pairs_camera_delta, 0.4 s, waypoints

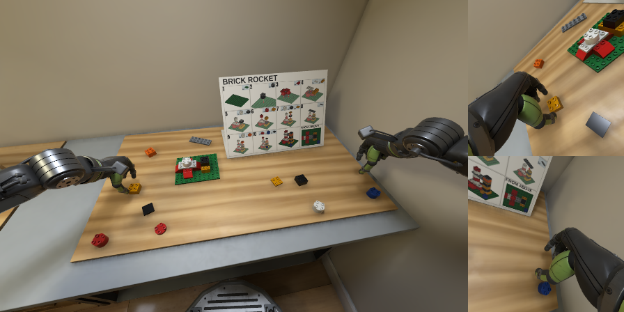R 410 25 561, -1 69 72, 31 -68 66, 27, tips 15 17 125, 15 76 125, 7 43 74, -10 40 66, -21 40 59. L -336 86 559, 1 70 72, 4 72 -70, 28, tips 15 -17 124, 15 -76 125, 7 -44 74, -10 -40 66, -22 -39 59. Base. Head -2 46. Camera 524, 0 -70 -72

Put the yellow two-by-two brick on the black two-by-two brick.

R: position x=+0 y=+0 z=+0 grip=+1 thumb thumb_x=+0 thumb_y=+0 thumb_z=+0 index index_x=+0 index_y=+0 index_z=+0 middle middle_x=+0 middle_y=+0 middle_z=+0 ring ring_x=+0 ring_y=+0 ring_z=+0 little little_x=+0 little_y=+0 little_z=+0 | L: position x=-1 y=+7 z=+11 rotation rx=+0.0 ry=-0.4 rz=+0.0 grip=-2 thumb thumb_x=+0 thumb_y=-3 thumb_z=+0 index index_x=+0 index_y=+3 index_z=+0 middle middle_x=+0 middle_y=+0 middle_z=+0 ring ring_x=+0 ring_y=+0 ring_z=-1 little little_x=+0 little_y=+0 little_z=+0
